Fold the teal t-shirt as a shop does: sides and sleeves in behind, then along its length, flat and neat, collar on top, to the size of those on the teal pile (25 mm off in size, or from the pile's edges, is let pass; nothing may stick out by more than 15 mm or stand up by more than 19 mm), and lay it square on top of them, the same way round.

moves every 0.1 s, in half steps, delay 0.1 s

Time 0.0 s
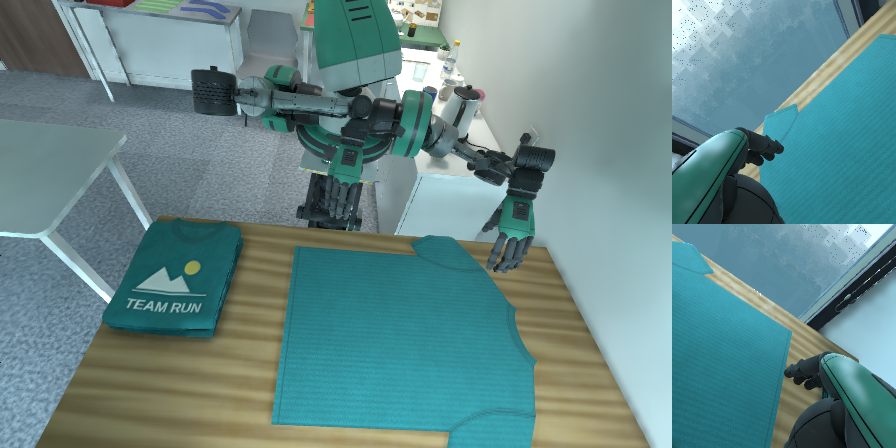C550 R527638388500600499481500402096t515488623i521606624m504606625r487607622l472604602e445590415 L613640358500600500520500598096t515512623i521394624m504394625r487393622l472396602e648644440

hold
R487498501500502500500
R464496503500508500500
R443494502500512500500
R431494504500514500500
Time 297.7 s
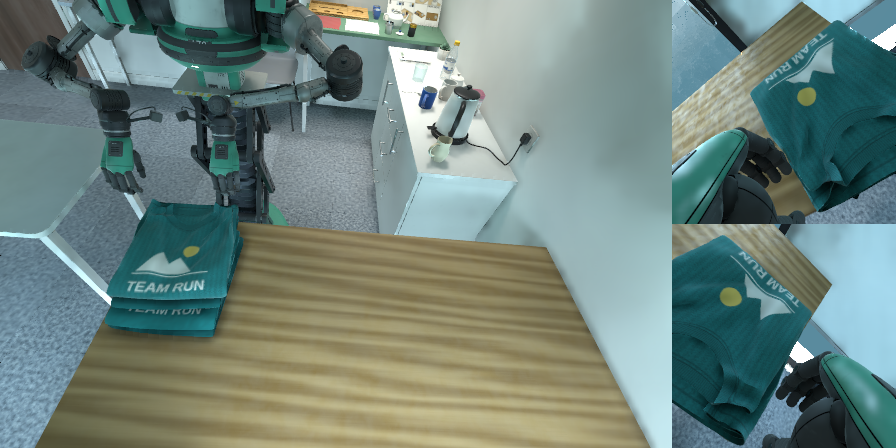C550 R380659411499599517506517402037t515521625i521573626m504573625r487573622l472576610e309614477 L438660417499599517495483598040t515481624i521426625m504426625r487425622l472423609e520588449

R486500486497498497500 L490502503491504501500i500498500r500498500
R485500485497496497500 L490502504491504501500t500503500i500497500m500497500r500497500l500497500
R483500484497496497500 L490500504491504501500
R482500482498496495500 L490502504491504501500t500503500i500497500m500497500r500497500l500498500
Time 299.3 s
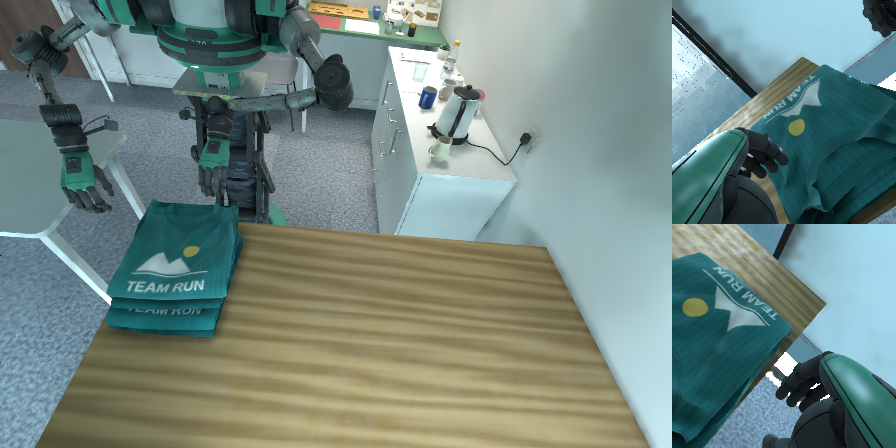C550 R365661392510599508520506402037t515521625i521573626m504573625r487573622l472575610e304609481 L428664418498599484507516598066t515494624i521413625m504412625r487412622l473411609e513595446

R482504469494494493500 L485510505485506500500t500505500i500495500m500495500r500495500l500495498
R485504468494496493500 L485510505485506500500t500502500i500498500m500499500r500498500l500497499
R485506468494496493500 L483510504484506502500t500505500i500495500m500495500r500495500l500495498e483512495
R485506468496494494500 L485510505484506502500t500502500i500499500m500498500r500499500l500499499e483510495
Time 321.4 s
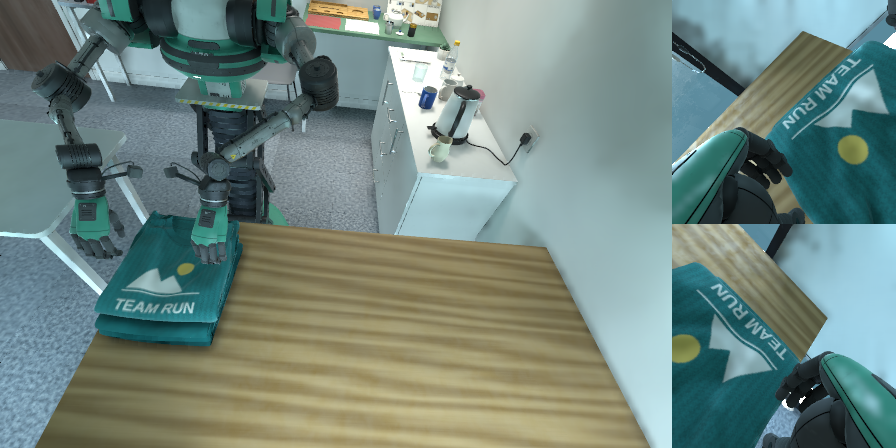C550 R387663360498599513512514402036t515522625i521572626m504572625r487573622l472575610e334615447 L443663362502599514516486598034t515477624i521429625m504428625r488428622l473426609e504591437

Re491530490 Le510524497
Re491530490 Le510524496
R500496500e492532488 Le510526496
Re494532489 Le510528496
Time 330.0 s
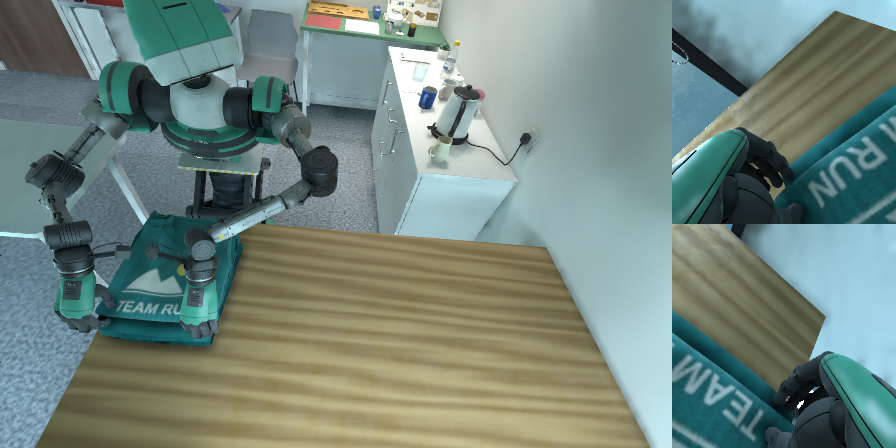C550 R386685325500599514499514401024t515527624i521566625m504566625r487567622l472569610e331654405 L441686324501599514507486599025t515473624i521433625m504433625r487433622l472431609e507628398

hold
hold
Rt501500500
Lt501501500
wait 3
R501502503t500502500i500498500m500499500r500495500l500495500 Lt500497500i500501500m500501500r500505500l500505500
Rt500509498i500495499m500497499r500494500l500494500 L501502503t501488497i500505499m500503499r500506500l500506500
R500502504t500501500i500499500m500499500r500497500l501497500 L500502504t500499500i500501500m500501500r500503500l500503500
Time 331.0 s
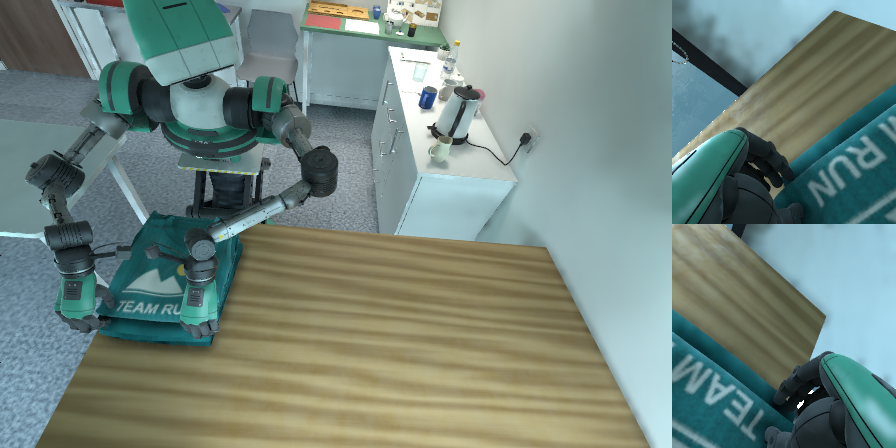C550 R386685325500599514499514401021t515529624i521565625m504565625r487563622l472565610e331655405 L441686325501599514507486599021t515470624i521435625m504434625r487436622l472434609e508628398

Rt501511497i500494498m500497499r500497500l501497499 L500502504t501490497i500505499m500504499r500503500l500503500
R498500504t500499501i500499501m500499501r500501500l500500499 Lt502480493i500511497m500506498
R498502504t500505499i500497500m500499500r500497500l500497500 L501502503t503468486i499517494m500510497
R500502504t501516494i499492497m500495498 L500502504t503473487i499516494m500509497r500502500l501502500
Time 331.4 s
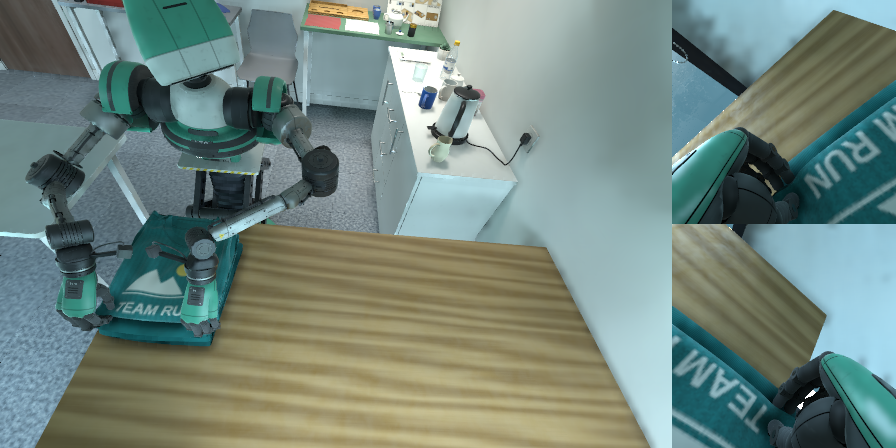C550 R386685326500599514499514401014t516534624i521562625m504564625r487562622l472563609e330655406 L441686325501599514507486599001t517456620i521441624m504439624r487439622l472437609e508628399

Rt503530486i499483493m500490496r500496500l500496500 L500502504i499514495m500507498r500503500l501503500
R500500504t504529486i499484493r500497500 L500502504t503480490m501507498r500503500
Rt503522489 L500502504t503479489i500516494m501507497r500503500l500503500
R500502504i499485494m500494498r500498500l500499500 L500502504i500517494m501508497r500503500
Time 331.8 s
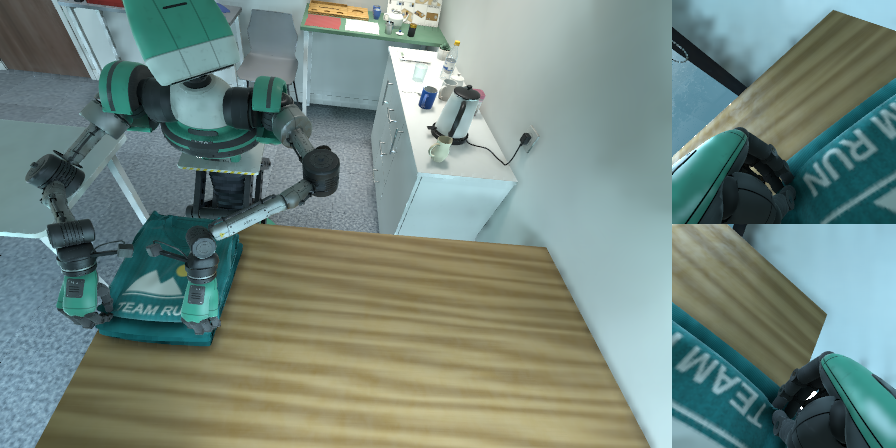C550 R386686327500599514499514401000t516545620i521558624m504558623r487558622l472559609e330655406 L441686326501599514507486599000t517455620i520440624m504441624r487442622l473440609e508628399

R500502504t503521489i499484494l500498500 L500502504t503478489l500503500
Rt503522489i500483494m500493498r500498500 L500502504m500509497
R500500504i500482493r500498500l500498500 L500502504t502477488i498518493r500502499
Rt503522488i500481493m501492497r500498500l500498500 L500502504m500510497l500501500
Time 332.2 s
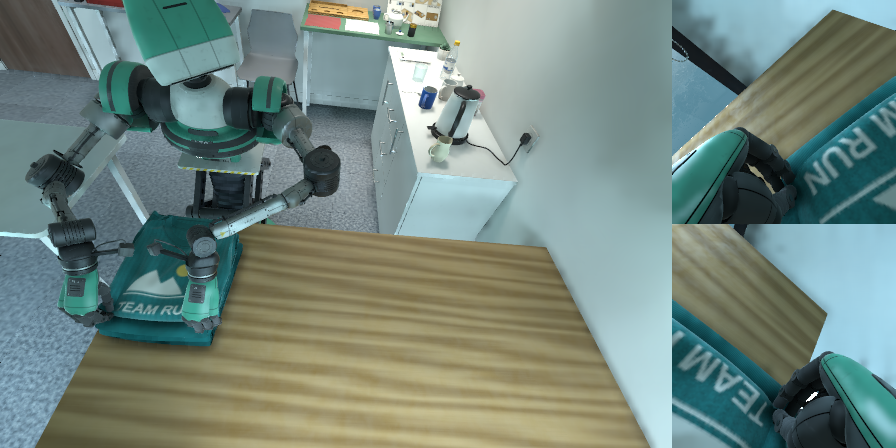C550 R386686327500599514499514401000t517546620i521559625m503557624r487556622l472557609e329655406 L442686327501599514507486599000t517455621i521441625m504441625r487444622l473443609e509628399

R500502504t503523487m501492497r500498500l500498500 L500502504t502476487i499519492m500510496r500502500l500501500
Ri499480492r500498500 L500502504
Rt503524487l501498500 Li500520492r500501500l500502500
Lr500501500
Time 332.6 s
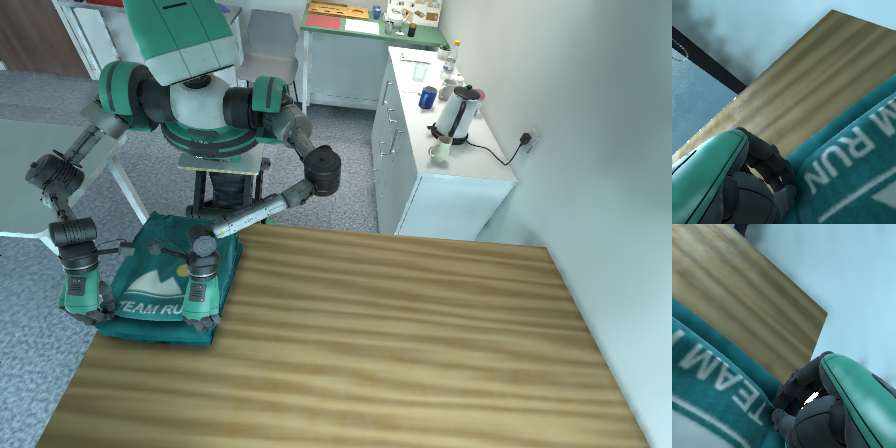C550 R386686328500599514499514401000t517545621i521558625m504556624r487553622l472555609e329656407 L442686327501599514507486599000t518455621i524441625m504442625r487446622l473444609e509628399

Rm501492497r500499500 Lt502475487m501510496
R499502502i498480492 Lr500501500
Li495519492
Rt503525487i500479492 Lm500511495r500501500
Rm500492496r500499500l500499500 Lt501475486l500501500
